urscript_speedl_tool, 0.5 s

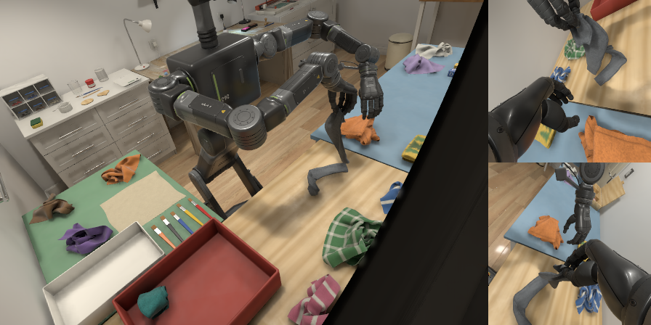R 242 555 881, -5 100 -5, 84 7 54, 0, tips 16 43 123, 21 57 126, 4 54 124, -13 51 122, -27 53 109. L 375 650 981, -1 100 -7, 12 7 99, 36, tips 15 -22 125, 21 -72 125, 4 -72 126, -13 -73 122, -28 -74 109. Base. Camera 1619, -11 64 76, 99 17 0

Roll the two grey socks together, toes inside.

speedl(in_tool([0.001, 0.001, 0.000, 0.01, 0.01, -0.01]), a=5) # right
rq_move(255) # right
set_thumb([0.000, 0.000, 0.000]) # right
set_index([0.000, 0.000, 0.000]) # right
set_middle([0.000, 0.000, 0.000]) # right
set_ring([0.000, 0.000, 0.000]) # right
set_little([0.000, 0.000, 0.000]) # right
speedl(in_tool([0.000, 0.000, 0.000, 0.00, 0.00, 0.00]), a=5) # left
rq_move(159) # left
set_thumb([0.000, 0.000, 0.000]) # left
set_index([0.000, 0.000, 0.000]) # left
set_middle([0.000, 0.000, 0.000]) # left
set_ring([0.000, 0.000, 0.000]) # left
set_little([0.000, 0.000, 0.000]) # left
set_base([0.000, 0.000, 0.000])
